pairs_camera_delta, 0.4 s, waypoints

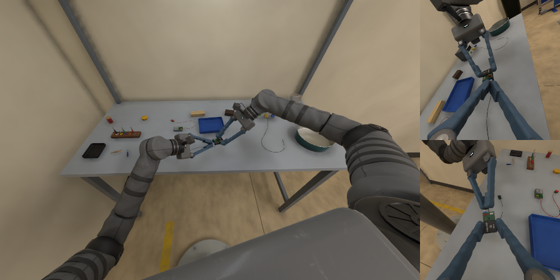R 56 -4 675, -69 64 33, -43 -74 51, 28. L -4 18 654, 77 -5 64, 12 99 -6, 0. Camera 576, 0 -67 -74

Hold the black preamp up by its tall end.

R: position x=+0 y=+0 z=+0 grip=-28 | L: position x=+3 y=+0 z=+2 grip=+1
